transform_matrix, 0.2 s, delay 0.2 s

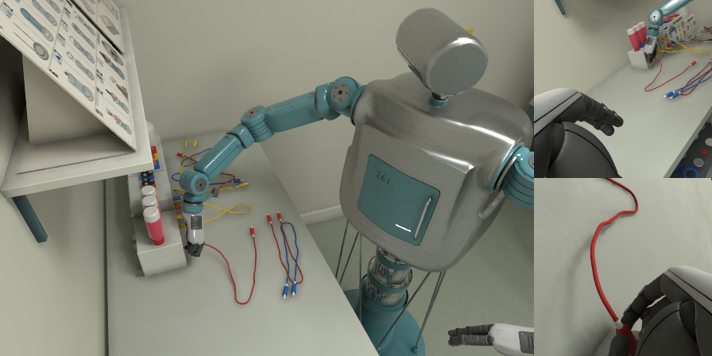R 513 -423 44, 25 -31 -92, 36 91 -21, 0, tips 18 36 105, 19 57 107, 7 45 64. L 291 328 250, -18 -34 -92, -64 75 -15, 96, tips 15 12 123, 21 -106 124, 4 -106 125. Base. Camera 854 321 978, -51 -57 -64, -74 67 0
right matrix: -0.900 0.357 0.250 0.513 0.274 0.909 -0.314 -0.423 -0.340 -0.214 -0.916 0.044; gripper: 0.000; thumb: 0.018 0.036 0.105; index: 0.019 0.057 0.107; middle: 0.007 0.045 0.064
left matrix: -0.748 -0.639 -0.180 0.291 -0.563 0.755 -0.336 0.328 0.350 -0.150 -0.925 0.250; gripper: 0.096; thumb: 0.015 0.012 0.123; index: 0.021 -0.106 0.124; middle: 0.004 -0.106 0.125
base: 0.000 0.000 0.000

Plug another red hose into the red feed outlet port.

right matrix: -0.896 0.361 0.258 0.531 0.275 0.908 -0.316 -0.431 -0.348 -0.212 -0.913 0.049; thumb: 0.022 0.063 0.087; index: 0.025 0.031 0.087; middle: 0.007 0.045 0.063
left matrix: -0.748 -0.639 -0.180 0.292 -0.564 0.755 -0.336 0.327 0.350 -0.150 -0.925 0.250
